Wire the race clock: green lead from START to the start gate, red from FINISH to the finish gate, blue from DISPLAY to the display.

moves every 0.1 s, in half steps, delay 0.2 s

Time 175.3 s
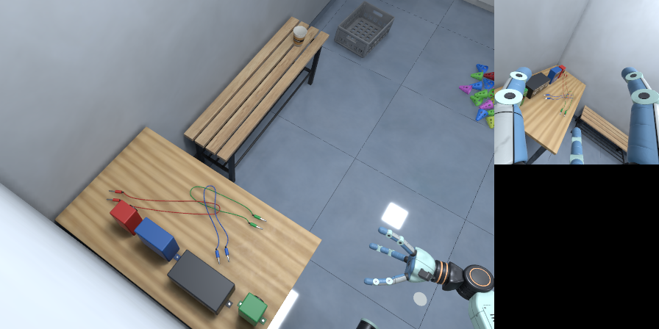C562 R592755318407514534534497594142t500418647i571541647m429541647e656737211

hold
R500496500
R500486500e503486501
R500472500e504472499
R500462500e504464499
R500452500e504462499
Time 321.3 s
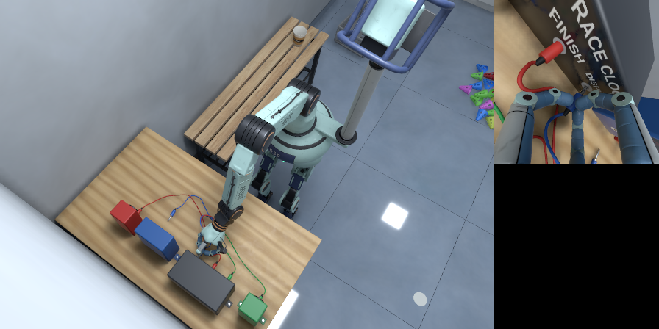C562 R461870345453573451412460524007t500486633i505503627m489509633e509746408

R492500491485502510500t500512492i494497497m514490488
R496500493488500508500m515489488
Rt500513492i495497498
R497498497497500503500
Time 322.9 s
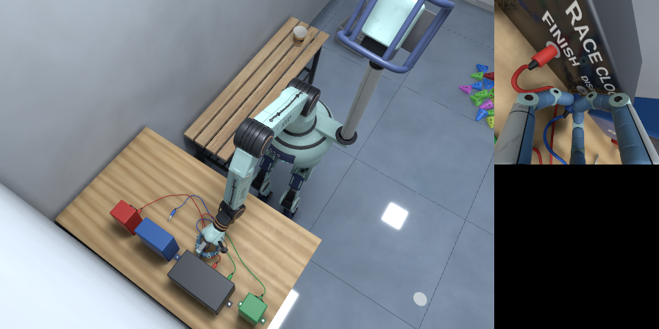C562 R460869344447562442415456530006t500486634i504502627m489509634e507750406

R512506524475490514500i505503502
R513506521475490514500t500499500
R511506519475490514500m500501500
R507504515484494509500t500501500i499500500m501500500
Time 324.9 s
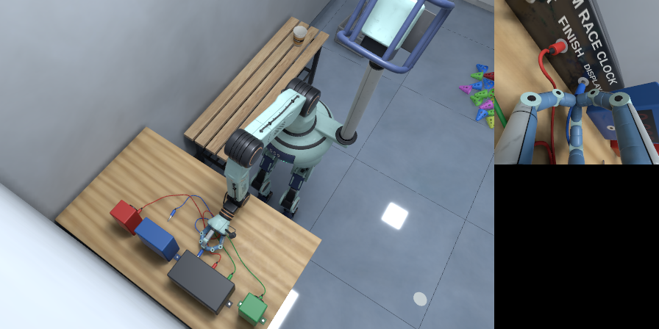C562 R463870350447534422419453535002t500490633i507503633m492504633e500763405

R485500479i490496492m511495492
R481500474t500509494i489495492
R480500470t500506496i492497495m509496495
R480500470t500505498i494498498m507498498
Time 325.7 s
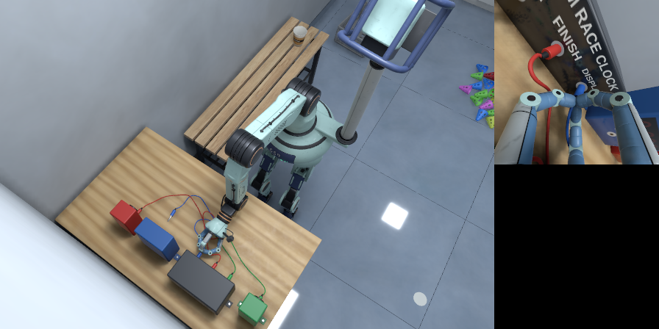C562 R461870347447535423419453535002t500490632i507502631m491503632e501763405

R495500494
R497500500
R501500504
R501502504t500505497
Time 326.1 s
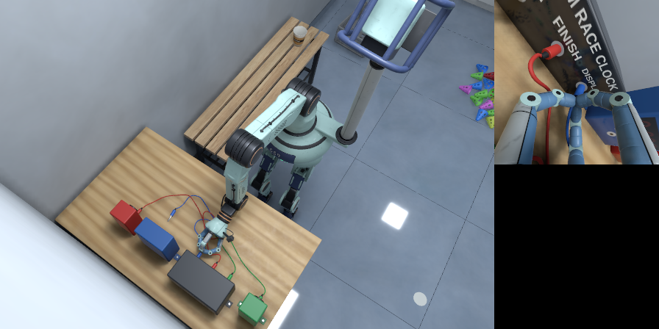C562 R462870347447534422419453535002t500490633i507503632m491503633e501763405

Ri494498496m507497496
Rt500506496i493497495m507497495
Rt500507496m508496494
Rt500507495i492496494
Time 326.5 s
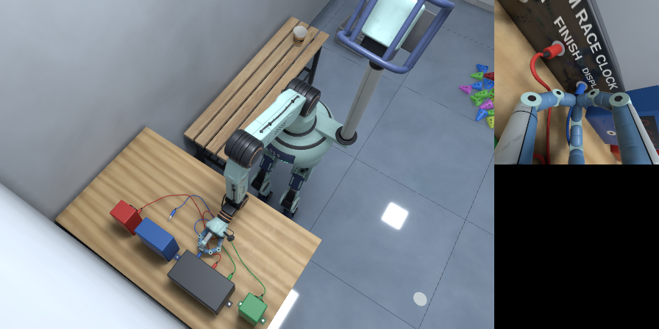C562 R462870347447534422419453535001t500491634i507503633m492504634e500763405

Rt500504496i495498495m506497495
Rt500498498i502502498m499501497
Rt500493499i508505499m493504499
Rt500492500i509506501m492505500
Rt500493499
hold
Rt500499500
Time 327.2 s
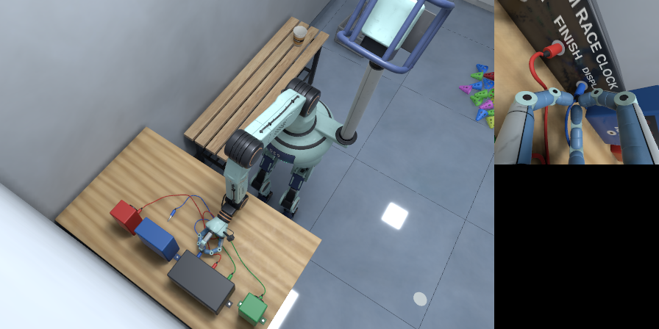C562 R462870348447534422419453535016t500483633i513508632m486507632e500763405

Rt500499500i502501500m498501500
R501498502m498501500
R504498505t500498500i503502500m497502500
R507498508
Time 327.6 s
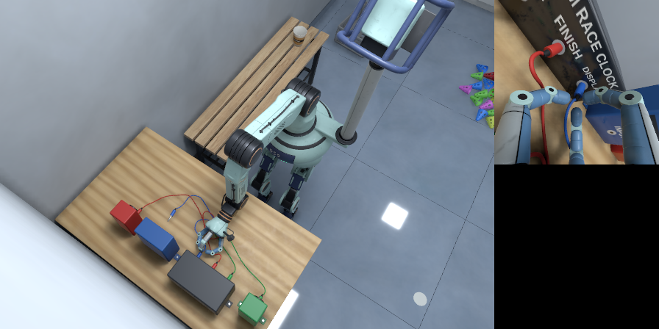C562 R462870348447534422419453535023t500480632i516510633m483509633e500763405

R509496513t500498501
R508488522502498496500
R506480529504494489500t500499500
R495474546509492479500
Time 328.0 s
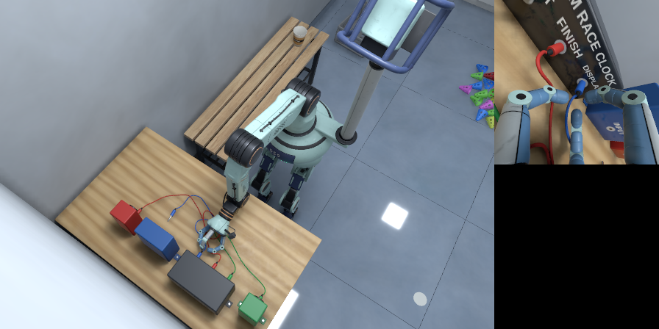C562 R464869351448535422418454534027t500478633i519511633m481511633e500761406

R481472567513490473500
R464478584516492473500
R449484594519494476500
R440490596520496480500
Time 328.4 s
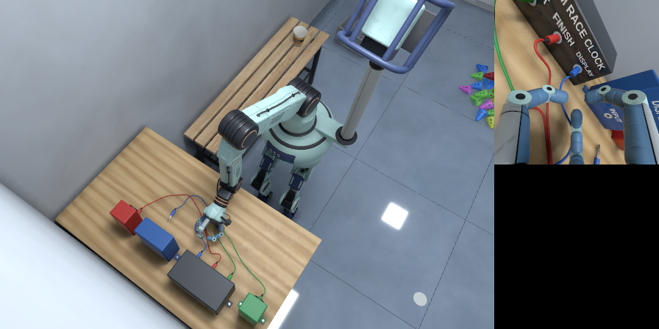C562 R460864365460550423409466525028t500478633i519511633m481511633e493747420

R434496596521498485500
R432504593524496488500
R431510588528494492500
R436516579531492497500
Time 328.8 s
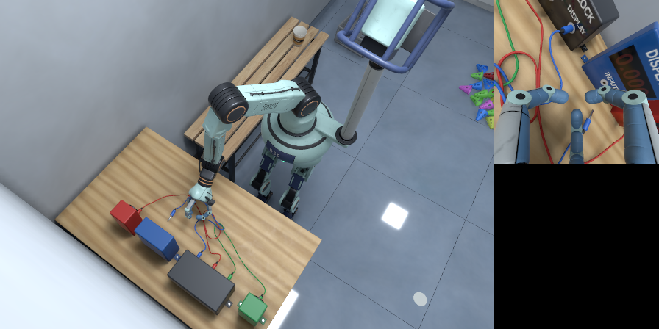C562 R446863385469566431405474518028t500478633i519511633m481511633e486739437

R442522565536488499500
R457526542528488499500
R474526522521492500500
R491518508511496501500
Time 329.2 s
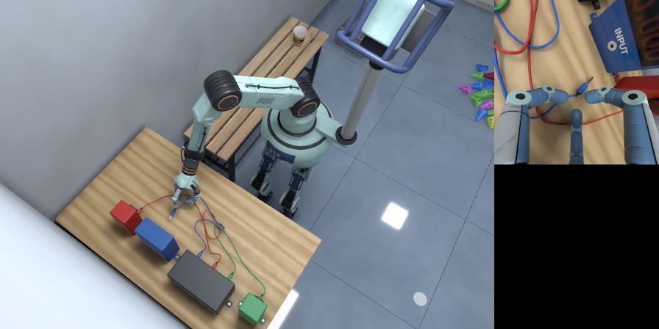C562 R434869400475580446404472504028t500478633i519511633m481511633e482739444

hold
R500500500
hold
hold
R490508479
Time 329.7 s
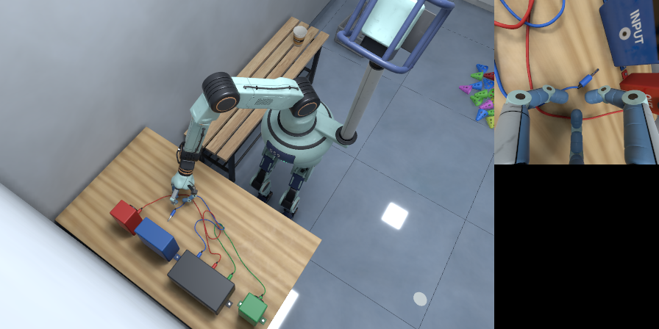C562 R433871401475583449404472500028t500478633i519511633m481511633e481740444

R479516460
R474520454
R474520457
R484522469
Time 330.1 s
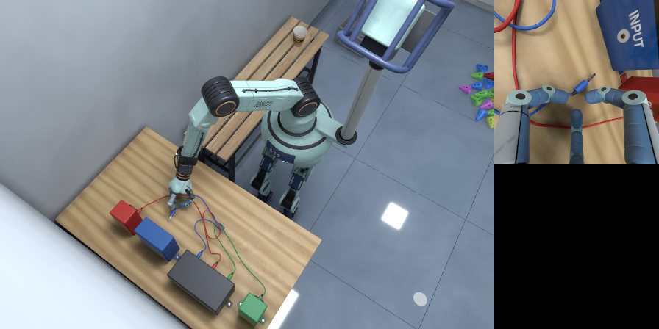C562 R429874394476583449404472500028t500478633i519511633m481511633e480745440

R491524484
R496524493500500500500
R500522500t500505500i495497500m505497500
R500514500
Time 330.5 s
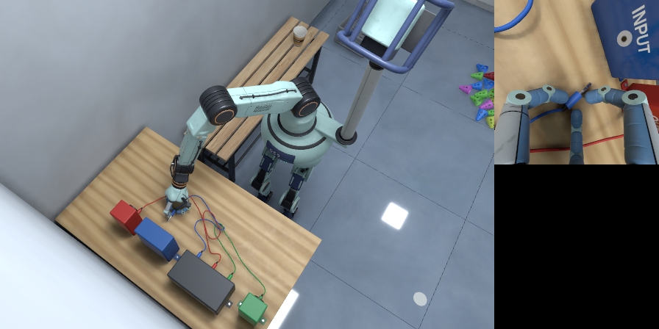C562 R427879390476583450404472500028t500478633i519511633m481511633e478751437

hold
R497510500t500504501i495497500m505497500
Ri498498500m505497500
R497512500t500504500i500499499m500500499
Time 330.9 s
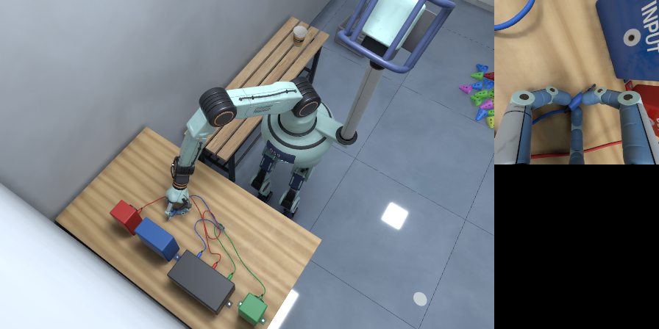C562 R427880390476583450404473500017t500483632i514509633m486508633e478751437

Rt500501499i497499498m502499498
R497514500t500502497i494497496m504497496
R497512500t500501498i494496497
Ri495497498
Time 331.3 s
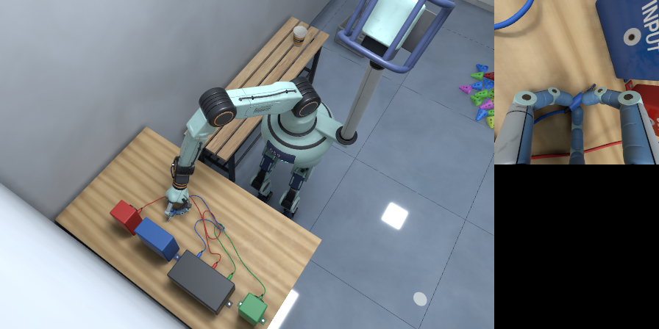C562 R427880390476583449404473500015t500485632i514508632m488508632e478752437

R497510500i496498500
R497498500
R497486500
R499470498t500503499i498500500m504496497
R500458500t500504499i498500500m504495497
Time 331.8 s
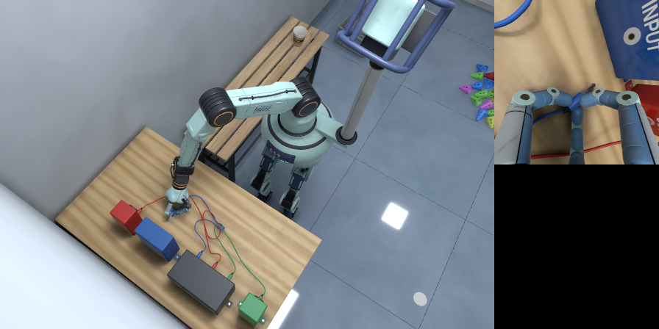C562 R427880390476583450404473500013t500484631i511506631m488508632e478751438

R501456502t500505498i498499499m505495496
R500460500i497498499m506494496
R499474498t500505497m507493495
R500492500
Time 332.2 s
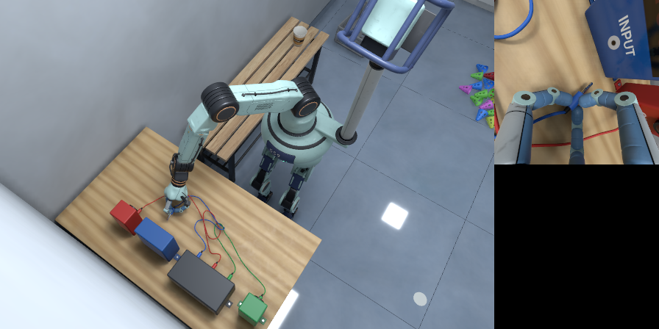C562 R427871390476583450404472500011t500485632i510506631m489508632e482743439

hold
hold
R517494498489506499500t500506496i499500500m506492494
R537488494480514498500
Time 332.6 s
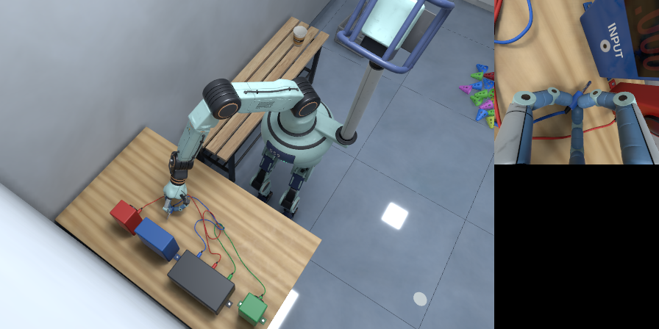C562 R427869390476583450404472500010t500484632i509505630m489508633e482742439

R554496483483518504500
R560512472491516508500i500500501m505491494
R539518469498512510500
R509518471499508508500
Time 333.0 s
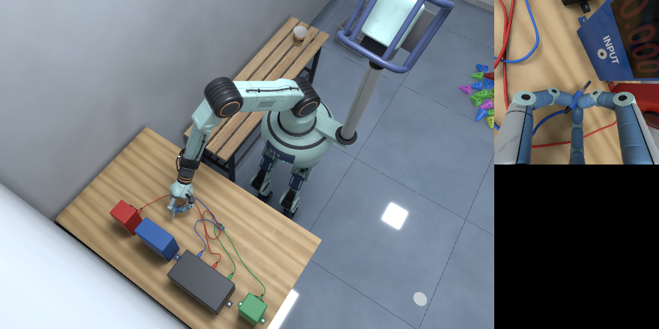C562 R436868387469576443405471513010t500485632i508505630m489508633e486740435

R498512483501504504500
Ri501500501m506491493
hold
hold
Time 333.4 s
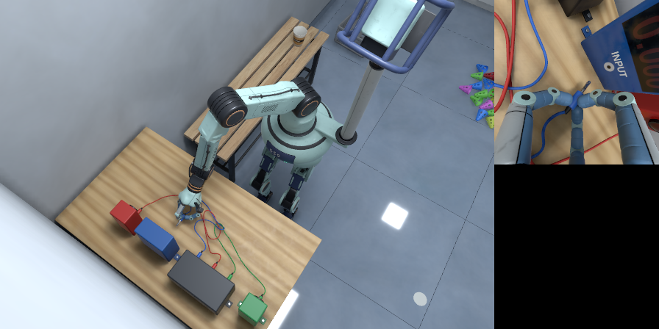C562 R438871382463575445407467518010t500484632i509505631m489507633e487742431

hold
hold
hold
R486498480498504504500
R473496462499508508500
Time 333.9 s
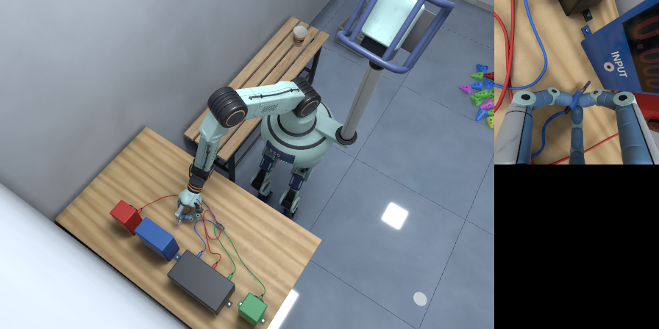C562 R438871382463575445407467518011t500484632i509505631m489508633e487742431

R469496455501508510500
R471496459499508508500t500507495m507490492
R478498469500506506500
R485498479m506491493
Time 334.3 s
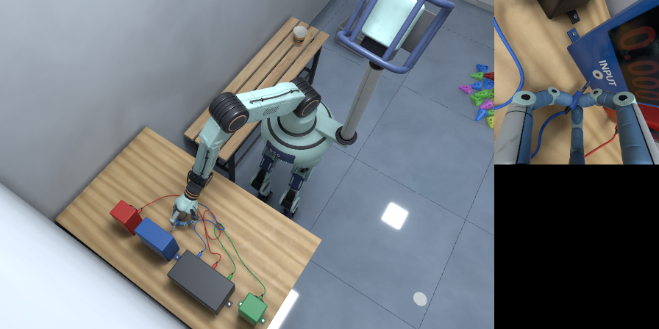C562 R432870373455572447411461523010t500484632i509505631m489508633e488745426

R489500484
R491500487
hold
R499500498
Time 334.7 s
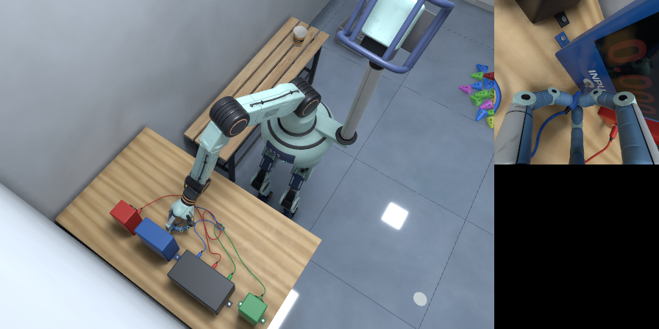C562 R429870369453571448412460524011t500485632i510505632m489507633e489747425

hold
hold
R496498495t500508494i498499499m509489491
R495498491502500499500t500509494
